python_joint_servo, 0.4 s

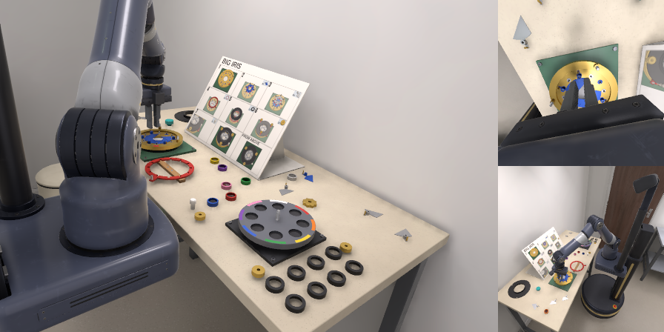R joints -57 52 65 0 62 -39, 365 466 63, 0 1 -100, 100 10 0, 14. Torso joints 488. Base. Camera -108 -571 468, 59 68 -43, 78 -62 9
arm.servo_j([-0.990, 0.913, 1.137, 0.003, 1.084, -0.682])
arm.gripper.move(0.014)
torso.move(0.488)
base.move(0.000, 0.000, 0.000)

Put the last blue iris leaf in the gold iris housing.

arm.servo_j([-0.858, 0.769, 1.331, 0.020, 1.023, -0.822])
arm.gripper.move(0.017)
